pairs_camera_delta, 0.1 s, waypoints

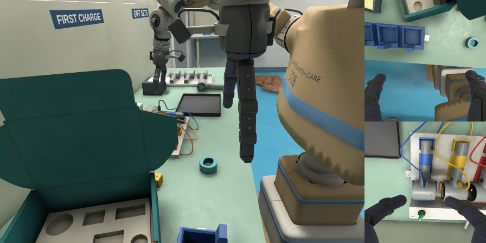R -86 -127 813, -9 87 48, -15 47 -87, 59, tips 0 -37 137, 0 38 139. L 77 -2 309, 5 88 47, 4 -47 88, 126, tips 0 75 146, 0 -74 147. Base. Camera 419, -5 -88 -47

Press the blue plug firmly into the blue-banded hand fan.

R: position x=+25 y=-42 z=-26 rotation rx=+0.1 ry=+0.2 rz=-0.3 grip=+2 thumb thumb_x=+0 thumb_y=-2 thumb_z=+1 index index_x=+0 index_y=+1 index_z=+0 | L: position x=+0 y=+0 z=+0 rotation rx=+0.0 ry=+0.0 rz=+0.1 | base forward=+0 left=+0 turn_left=+0.0
